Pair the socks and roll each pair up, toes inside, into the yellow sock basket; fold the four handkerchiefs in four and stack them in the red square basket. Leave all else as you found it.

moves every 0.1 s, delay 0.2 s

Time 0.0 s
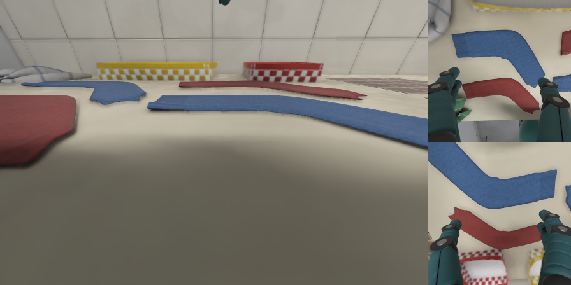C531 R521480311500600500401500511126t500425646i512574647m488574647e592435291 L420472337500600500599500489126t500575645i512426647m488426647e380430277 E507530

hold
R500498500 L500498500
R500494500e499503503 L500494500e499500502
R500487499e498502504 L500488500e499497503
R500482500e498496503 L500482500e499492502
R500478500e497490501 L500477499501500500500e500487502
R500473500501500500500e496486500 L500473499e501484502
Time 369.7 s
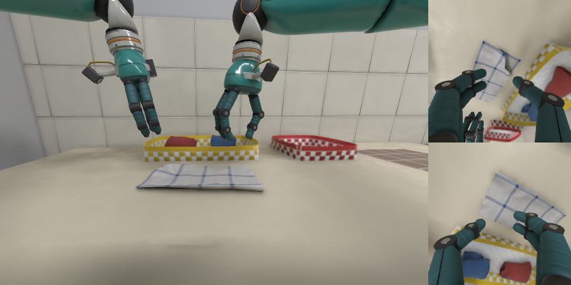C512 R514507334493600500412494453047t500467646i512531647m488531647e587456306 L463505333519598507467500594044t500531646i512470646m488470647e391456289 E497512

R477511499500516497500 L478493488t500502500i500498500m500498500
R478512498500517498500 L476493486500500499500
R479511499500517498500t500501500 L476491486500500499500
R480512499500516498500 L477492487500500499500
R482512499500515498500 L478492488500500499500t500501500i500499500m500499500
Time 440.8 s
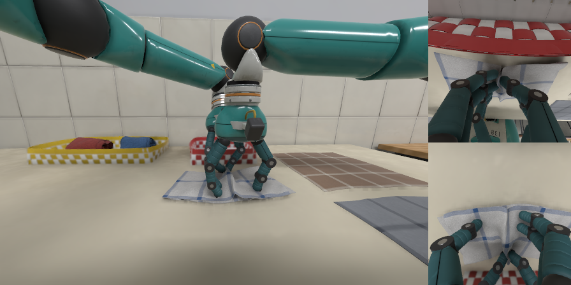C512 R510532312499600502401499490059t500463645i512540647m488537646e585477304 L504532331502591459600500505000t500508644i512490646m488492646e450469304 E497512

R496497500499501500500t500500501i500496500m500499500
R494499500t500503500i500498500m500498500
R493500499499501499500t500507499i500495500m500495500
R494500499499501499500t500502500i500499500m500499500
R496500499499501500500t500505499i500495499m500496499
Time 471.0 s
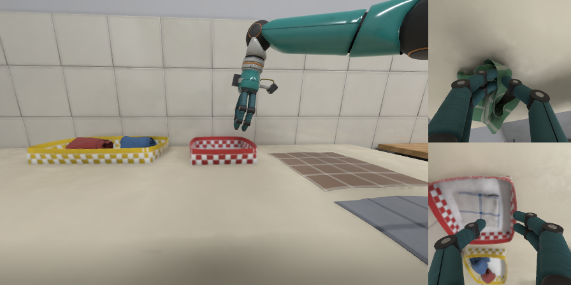C512 R517506359479598503505504400046t500468646i512530647m488531647e581468306 L332526264500600500597500474004t500511645i512490647m488491647e364457198 E497512

Lt500495500i500506500m500506500
Lt500494499
Lt500495498i500504498m500505498
Lt500489495i500509496m500510495
Lt500484492i500513494m500514493
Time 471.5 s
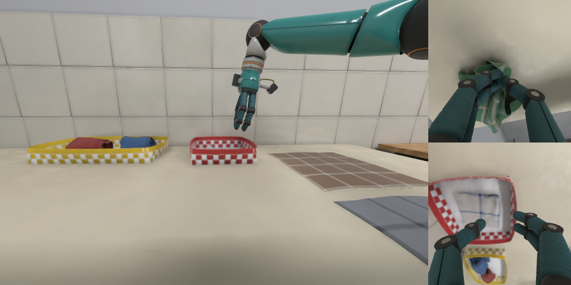C512 R517506359479598503505504400046t500468646i512530647m488531647e581468306 L332526264500600500597500474000t500508647i512496648m488495649e364457198 E497512

Lt500483492i500514494m500515493
hold
Li500512494
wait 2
L501492501
L502484501
L502481501e501500497
L502482501e500502499
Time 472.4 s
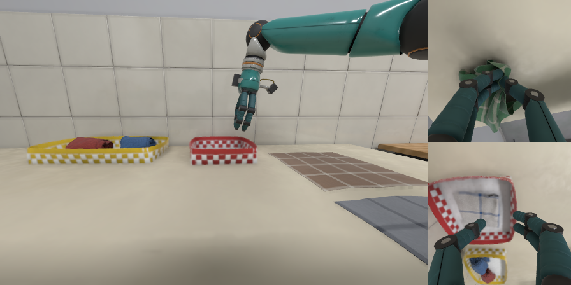C512 R517506359479598503505504400046t500468646i512530647m488531647e581468306 L332525264500600500597500474000t500507647i512498647m488496648e364457198 E497512

L503482502
L505482503
L508481504500498500500
L510481505500495500500
L512481506500494500500
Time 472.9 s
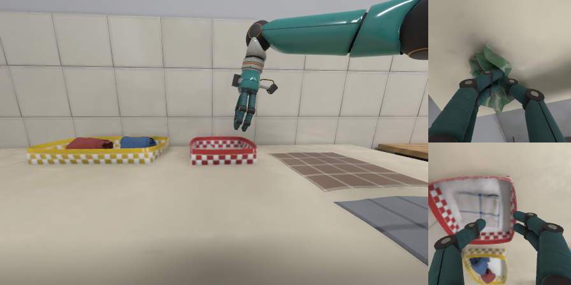C512 R517506359479598503505504400046t500468646i512530647m488531647e581468306 L334515265500600500597500474000t500507647i512498647m488496648e364456197 E497512

L513481507500494500500
L514480507499494500500e498500506
L513482507499494500500
L508489505500496500500
hold
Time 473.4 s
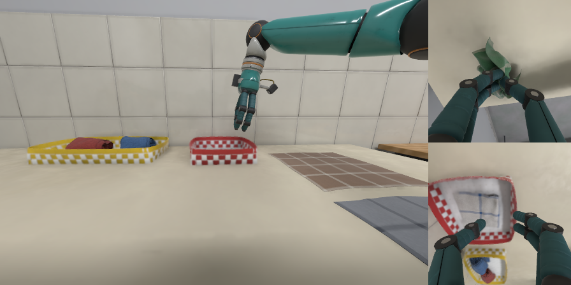C512 R517506359479598503505504400046t500468646i512530647m488531647e581468306 L340505268500600500599500484000t500507646i512498647m488496648e364455198 E497512

hold
L500500500
hold
R501500499 L502498501
R505497496500501502500 L510492505500497500500
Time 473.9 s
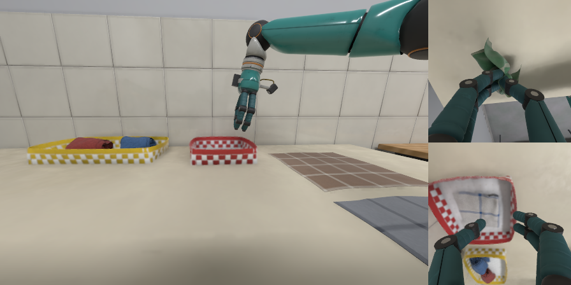C512 R517506359479598503505504400046t500468646i512530647m488531647e581468306 L342502269500600500599500488000t500507646i512498647m488496648e364455199 E497512

R509494492499502503500t500501500m500499500 L519485510500495500500
R512493491499503504500 L523482512500494500500
R511494490499503504500 L523481512500493500500
R511494491499503504500 L522482512500493499500
R511494491498502504500 L522482512500494499500
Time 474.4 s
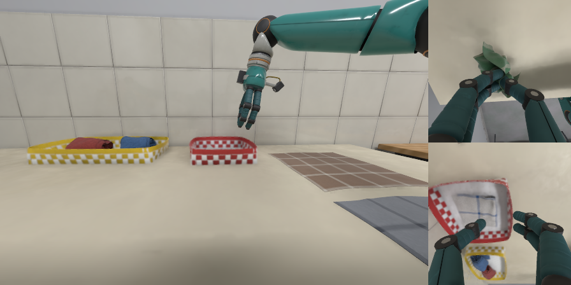C512 R520504356476597503502503400046t500468646i512530647m488531647e586468304 L349497273499600500600501494000t500506646i512498647m488496648e363453202 E497512

R511493490498502504500 L523482512500494500500
R511493490499502504500 L523482512500493500500
R511494490499502504500 L523482512500493500500
R511494491499502504500t500501500i500499500m500499500 L522482512500494500500
R511493491499503504500 L522482512499494499500
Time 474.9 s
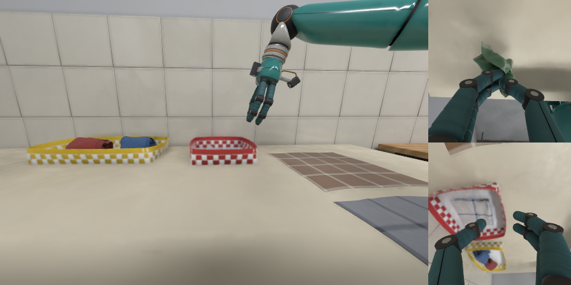C512 R526501351469595502497501400045t500468646i512530647m488530647e595469300 L361487279500600500600500506000t500506646i512498647m488496648e362450208 E497512

R511493490498503504500 L522482512500493499500
R510494490498502504500 L522482512500493500500
R510495491499502504500t500501500m500499500 L522482512500494500500
R509494491499502503500 L523482512500494500500
R508496491499502504500 L524483512500493500500
